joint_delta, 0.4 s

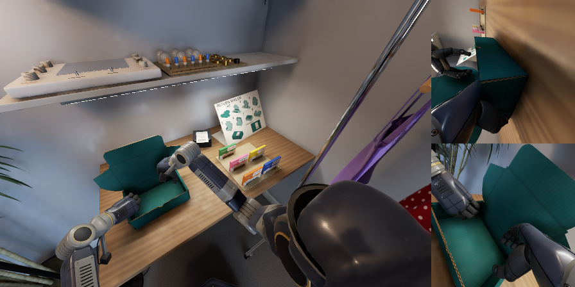R joints 15 36 -34 91 26 -80 -5, 556 -70 111, 5 3 -100, 85 52 6, 49, tips 15 14 124, 21 78 125, 4 78 126, -12 78 121, -27 80 109. L joints -8 14 12 88 39 -63 -114, 569 118 27, 73 6 -68, -6 100 2, 14, tips 11 -32 123, 21 -61 124, 4 -61 125, -13 -62 121, -28 -61 109. Torso joints 579. Base. Camera 103 -45 650, 66 -40 -64, -52 -86 0

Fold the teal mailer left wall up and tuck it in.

R572473540587432439560498t500502500i500500500m500500500r500500500l500500500 L489567539567462355657518t503509501i500491502m500491500r500491500l501488500 B500500500
